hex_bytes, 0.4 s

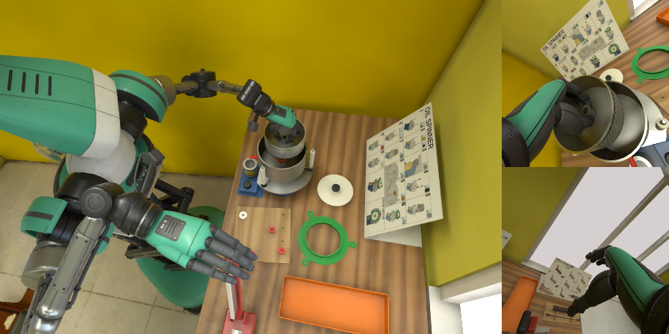R -92 558 148, 46 87 -19, 80 -50 -33, 96, tips 15 -12 123, 21 106 124, 4 106 125, -13 107 122, -28 104 102. L 41 883 616, 0 100 0, -100 0 10, 16, tips 15 -31 124, 24 -62 125, 6 -62 125, -10 -42 56, -22 -42 51. Base. Camera 1129, -7 86 50, 100 8 0

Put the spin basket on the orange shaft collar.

8008008008008008000008008008008008008008008008008008008008008008008A384B8D8800800800FCC800800800800800800800800800800800800800800800800800800
